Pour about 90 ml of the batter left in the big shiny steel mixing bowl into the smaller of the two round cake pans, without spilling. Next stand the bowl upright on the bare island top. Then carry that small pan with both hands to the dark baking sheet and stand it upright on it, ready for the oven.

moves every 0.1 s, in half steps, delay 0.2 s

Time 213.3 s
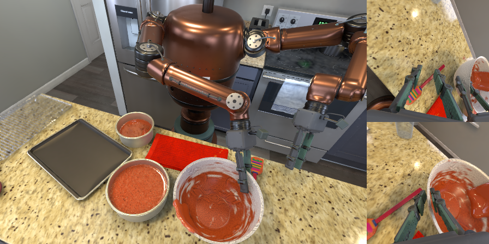C544 R556645332512570430431455443018e472584419 L600638350480582447414459469037e669562449

hold
hold
R499506503
R499518503496500505500
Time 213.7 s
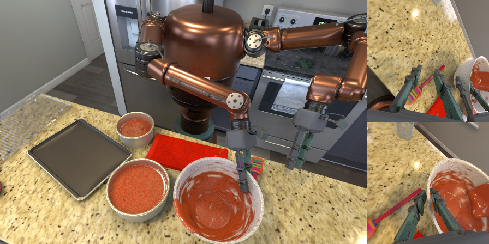C544 R556645332512570430431455443018e472584419 L600638350480582447414459470037e669562449

R499532503
R499538503494500506500
R499536503
R498530504
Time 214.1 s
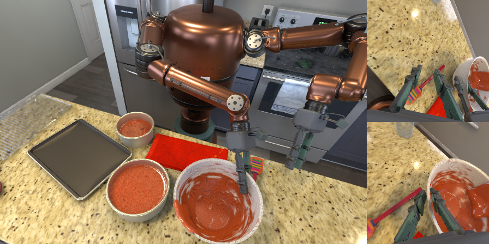C544 R557649332512569429431454444018e473587419 L600638350480582447414459469037e669562449

hold
R499506503
hold
hold
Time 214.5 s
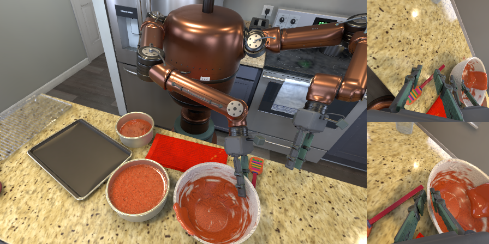C544 R556654333512569428431453444018e473589419 L600638350480582447414459469037e669562449

hold
hold
hold
R498498501499500498530
